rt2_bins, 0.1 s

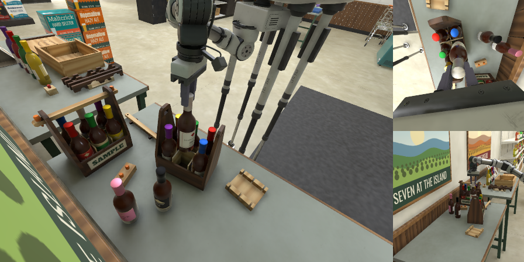R 724 296 378, 0 0 -100, 86 51 0, 27. Base. Camera 954 661 667, -43 -58 -69, -84 53 9

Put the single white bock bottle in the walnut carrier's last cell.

0 128 128 121 128 128 128 254 128 128 128
